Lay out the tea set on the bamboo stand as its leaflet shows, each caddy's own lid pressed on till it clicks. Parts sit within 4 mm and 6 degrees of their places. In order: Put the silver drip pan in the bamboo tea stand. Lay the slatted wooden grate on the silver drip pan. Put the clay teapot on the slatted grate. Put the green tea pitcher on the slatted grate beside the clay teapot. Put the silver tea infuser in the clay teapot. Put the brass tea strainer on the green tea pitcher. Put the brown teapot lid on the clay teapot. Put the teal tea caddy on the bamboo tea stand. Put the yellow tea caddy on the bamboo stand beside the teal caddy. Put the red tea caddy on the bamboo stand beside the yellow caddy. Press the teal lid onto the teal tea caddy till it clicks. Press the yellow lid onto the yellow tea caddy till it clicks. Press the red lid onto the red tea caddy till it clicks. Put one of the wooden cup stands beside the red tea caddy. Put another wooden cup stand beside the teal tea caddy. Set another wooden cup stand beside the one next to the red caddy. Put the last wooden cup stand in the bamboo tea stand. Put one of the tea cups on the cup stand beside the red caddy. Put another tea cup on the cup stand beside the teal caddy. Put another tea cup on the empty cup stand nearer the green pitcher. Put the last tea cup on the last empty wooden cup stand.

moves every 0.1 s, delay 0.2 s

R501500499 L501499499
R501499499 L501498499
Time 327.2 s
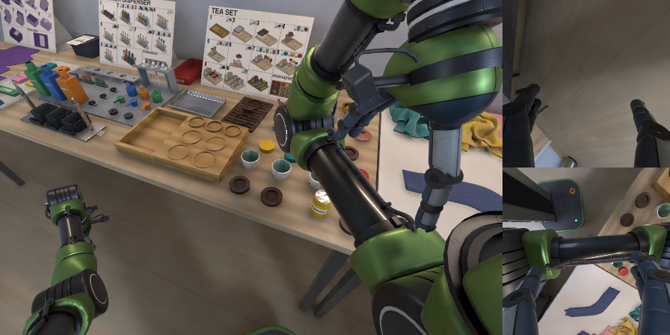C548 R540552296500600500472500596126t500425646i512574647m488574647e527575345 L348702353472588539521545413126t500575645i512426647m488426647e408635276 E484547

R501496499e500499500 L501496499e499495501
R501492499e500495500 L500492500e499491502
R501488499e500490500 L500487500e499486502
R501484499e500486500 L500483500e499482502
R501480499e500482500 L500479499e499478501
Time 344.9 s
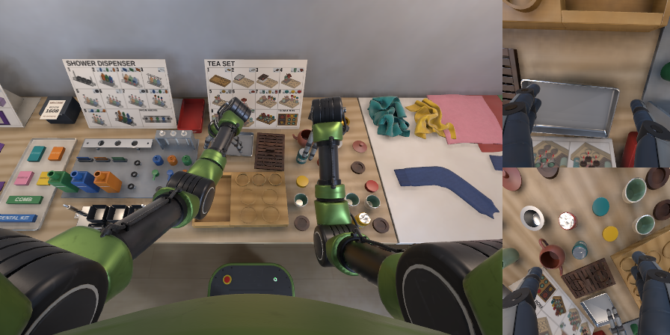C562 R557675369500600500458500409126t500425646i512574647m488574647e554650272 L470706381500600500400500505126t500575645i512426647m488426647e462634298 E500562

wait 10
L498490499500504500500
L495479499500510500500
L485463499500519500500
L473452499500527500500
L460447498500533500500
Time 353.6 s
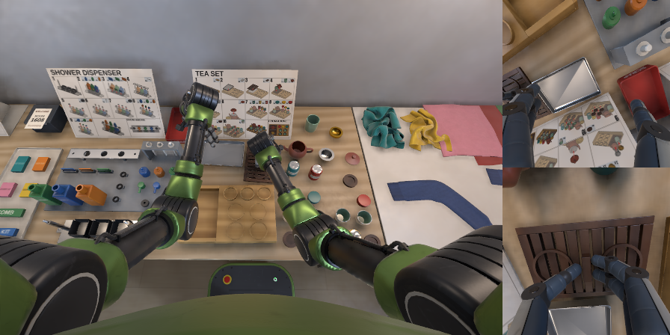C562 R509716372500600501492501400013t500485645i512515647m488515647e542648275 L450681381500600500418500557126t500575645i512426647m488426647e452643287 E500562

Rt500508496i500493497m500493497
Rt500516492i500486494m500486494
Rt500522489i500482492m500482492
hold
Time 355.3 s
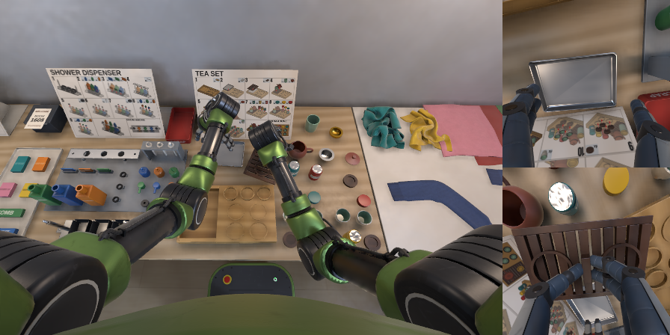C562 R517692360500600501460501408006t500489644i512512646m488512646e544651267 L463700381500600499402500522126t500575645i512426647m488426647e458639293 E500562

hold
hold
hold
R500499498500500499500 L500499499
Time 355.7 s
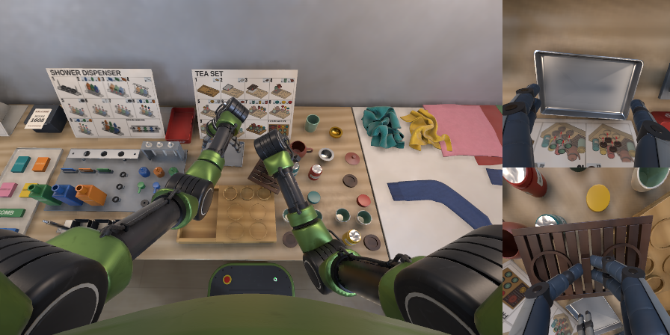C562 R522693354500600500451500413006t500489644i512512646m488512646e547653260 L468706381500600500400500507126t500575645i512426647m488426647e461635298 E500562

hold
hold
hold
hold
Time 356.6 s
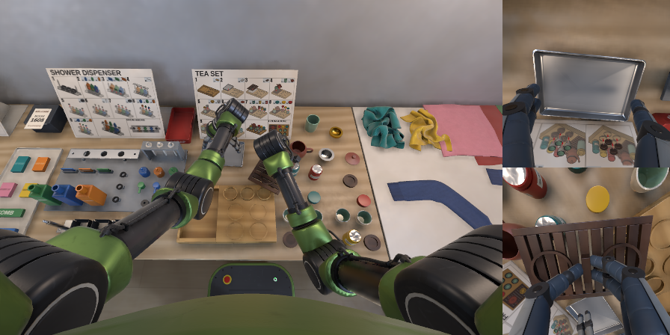C562 R522694353501600500450500413006t500489644i512512646m488512646e547653260 L468708381500600500400500507126t500575645i512426647m488426647e461634298 E500562

L500522500
L500517499
L500511499
hold
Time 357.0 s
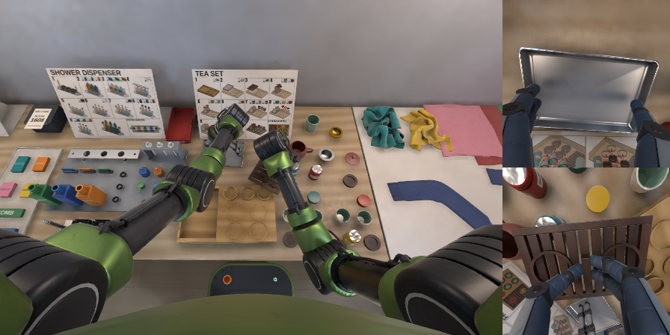C562 R522694353501600500450500413006t500489644i512512646m488512646e547653260 L468715382499600499400499507126t500575645i512426647m488426647e462631302 E500562

R500499499 L499502498
hold
hold
hold
hold
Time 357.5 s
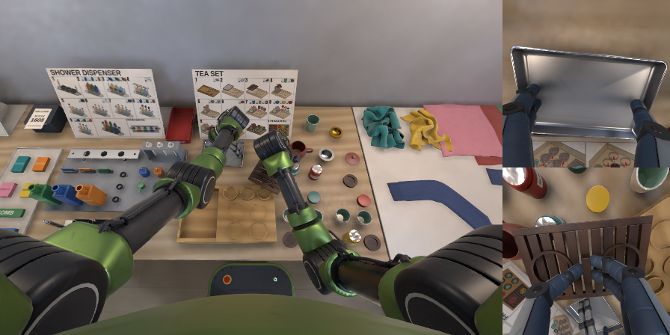C562 R522694353501600500450500413006t500489644i512512646m488512646e547653260 L468718382499600499400499507126t500575645i512426647m488426647e463630303 E500562

hold
L500494499500500499500
L500488499
L500478498
L500471497
L500470498
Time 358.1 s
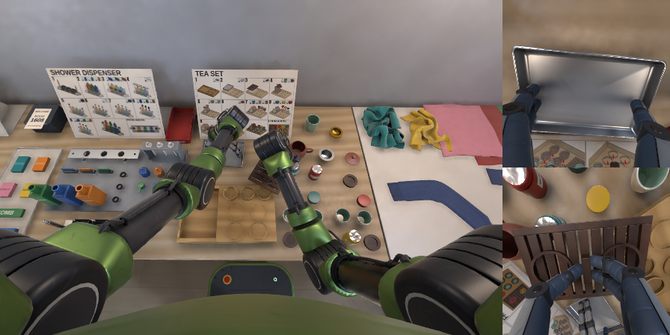C562 R522694353501600500450500413006t500489644i512512646m488512646e547653260 L468716382500600499400500507126t500575645i512426647m488426647e463630303 E500562

L500476498
Rt500519490i500482492 L500485498
hold
hold
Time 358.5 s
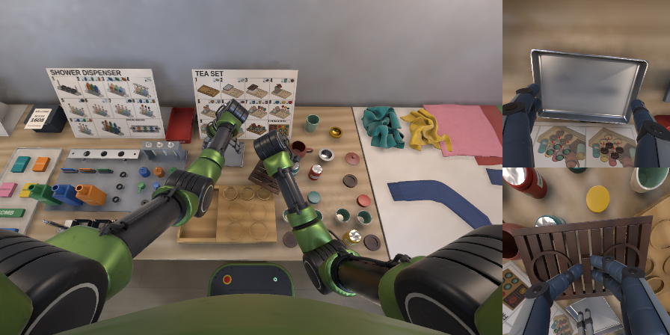C562 R522694353501600500450500413006t500489644i512512646m488512646e547653260 L468708381500600499400500507126t500575645i512426647m488426647e462634299 E500562

hold
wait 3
L500502499501500500500
L500507499
L499515499
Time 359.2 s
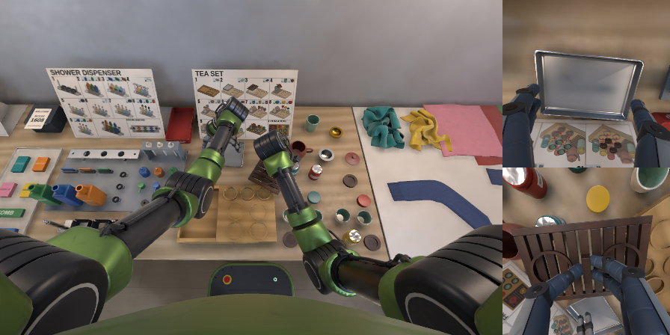C562 R522694353501600500450500413006t500489644i512512646m488512646e547653260 L468706381500600499400500507126t500575645i512426647m488426647e461634299 E500562

L499521499
L499523500
L500522500
L500517499501500500500
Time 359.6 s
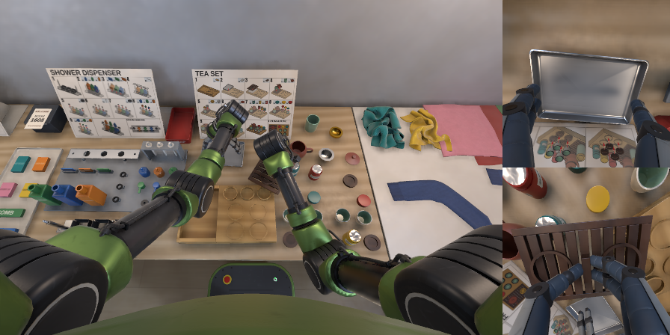C562 R522694353501600500450500413006t500489644i512512646m488512646e547653260 L468710381500600500400500507126t500575645i512426647m488426647e462633299 E500562

L500512498
L500506499
hold
hold
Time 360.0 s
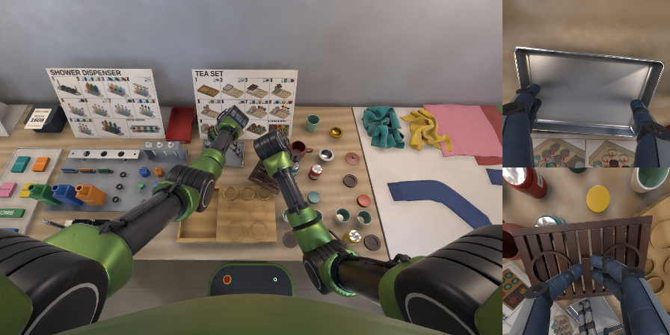C562 R522694353501600500450500413006t500489644i512512646m488512646e547653260 L468717381500600500400500507126t500575645i512426647m488426647e462631302 E500562

hold
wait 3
Lt500513493i500486493m500486493
Lt500518490i500484492m500484492
Li500484491m500484491
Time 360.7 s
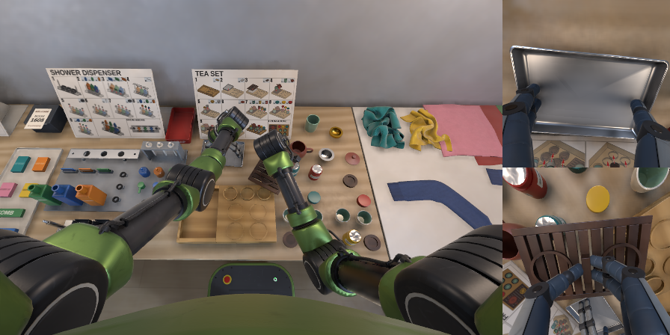C562 R522694353501600500450500413006t500489644i512512646m488512646e547653260 L468717382500600500400500507126t500575645i512426647m488426647e462631302 E500562

Lt500515490i500485490m500485490
Lt500519486
Lt500521484
Rt500518491i500482491m500482491 Li500484490m500484490
Lt500521484i500484490m500484490
Lt500521485
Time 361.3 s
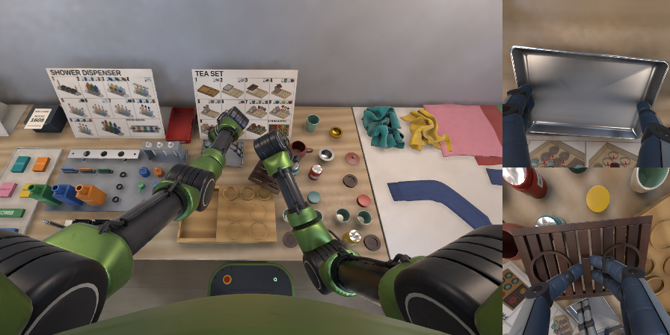C562 R522694353501600500450500413006t500489644i512512646m488512646e547653260 L468717382500600500400500507126t500583641i512418642m488418642e462631302 E500562

hold
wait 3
L499498498
hold
hold
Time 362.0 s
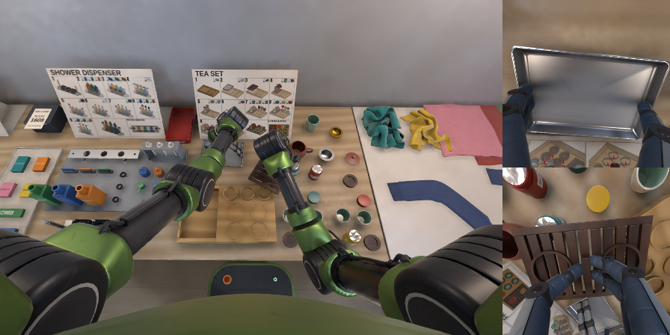C562 R522694353501600500450500413006t500489644i512512646m488512646e547653260 L468717382500600500400500507126t500584641i512418643m488418643e462631302 E500562

hold
hold
R507494499 L500494499
R516487499 L501487497500501500500
R531477499500500501500 L506477490500508500500
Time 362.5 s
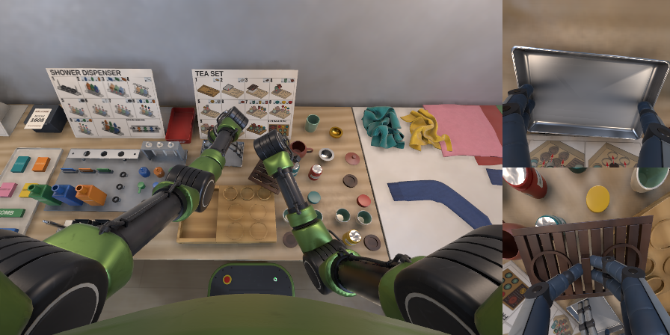C562 R522694353501600500450500413006t500489644i512512646m488512646e547653260 L468717381500600500400500507126t500584641i512419643m488419643e462631302 E500562

R543468498 L513468479500516500500
R553462498 L521464465500524500500
R557458498 L527463454500530500500
R558458499 L531465447500533500500
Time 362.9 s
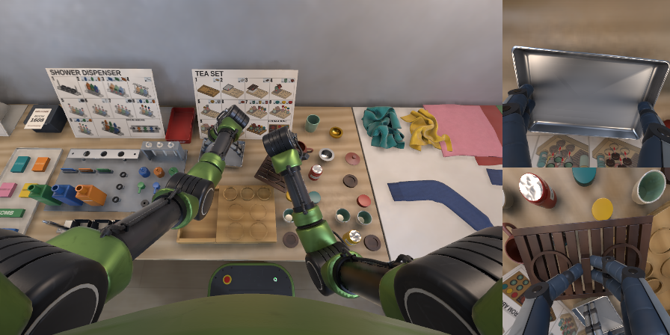C562 R530688353500600500450500413006t500489644i512512646m488512646e549653258 L469712379500600500401500514126t500584641i512419643m488419643e462636296 E500562

R556459499 L533468444500534501500
R546466500 L534469444500534501500
R535474500 L534470444499534500500
R520485499 L533471445499534500500
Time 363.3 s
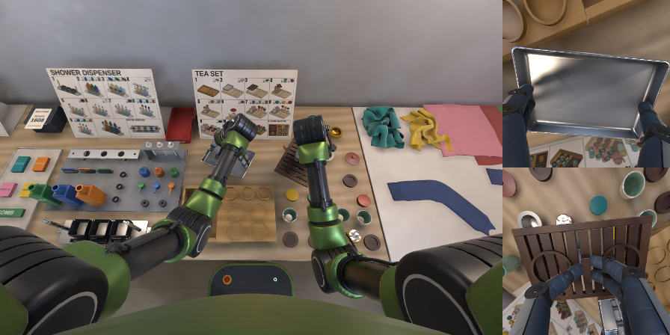C562 R546677354499600500450500413006t500489644i512512646m488512646e552653259 L477702367500600501409500542126t500584641i512419643m488419643e459647277 E500562

L532472446499533500500
L526477455500527500500
R500498499 L520482466500521500500
L512489480
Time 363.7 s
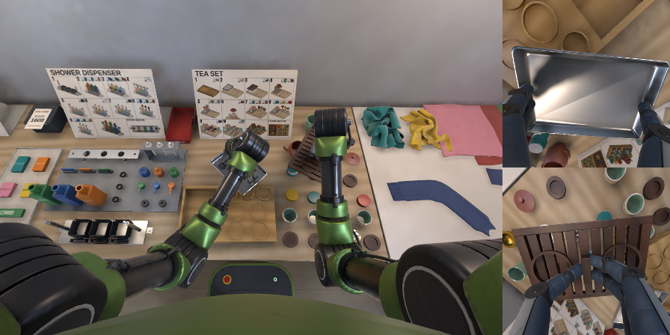C562 R557669354499600500451500413006t500489644i512512646m488512646e553653261 L489692347500600500434500575126t500584641i512419643m488419643e456652261 E500562

hold
R500499499
L500499498
hold
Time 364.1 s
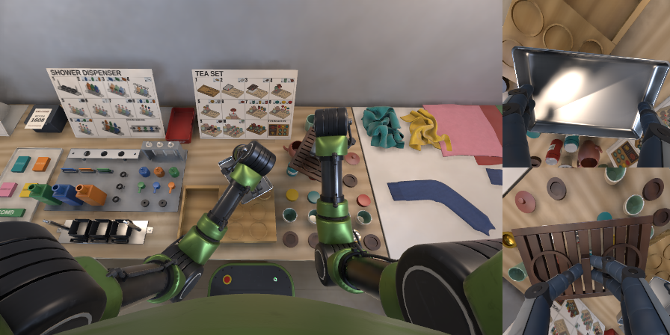C562 R557669354500600500450500413006t500489644i512512646m488512646e554653262 L495687339499600501449499586126t500584641i512419643m488419643e454653256 E500562

hold
hold
hold
R499499499
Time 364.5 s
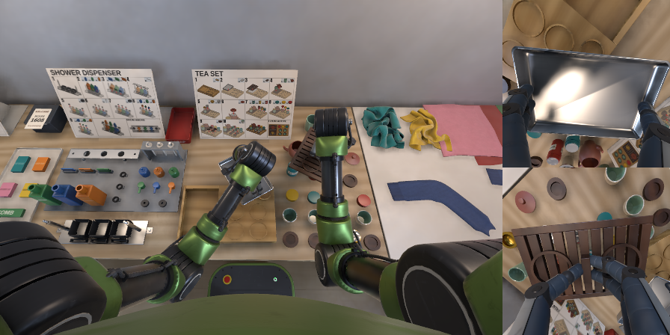C562 R557669354500600500450500413006t500489644i512512646m488512646e554653262 L495687339500600500449500586126t500584641i512419643m488419643e454653256 E500562

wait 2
B499503500
B498512500
R498498498 B497525500
B496538499
